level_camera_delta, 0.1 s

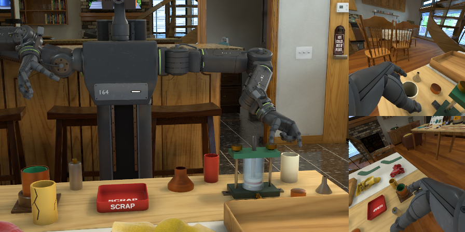R -384 157 1305, 73 62 -29, -57 31 -76, 81, tips 13 -10 103, 18 89 104, 3 90 105, -11 90 102, -24 88 86. L 327 335 1293, -10 71 -70, -99 0 14, 47, tips 12 2 105, 13 -80 106, 5 -36 62, -8 -34 55, -18 -33 50. Base. Camera 447, 0 19 98, 100 1 0

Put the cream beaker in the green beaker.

R500500500500500500500 L516508502499497501500t500500500i500500500m500500499r500500500l501500500 B500500500
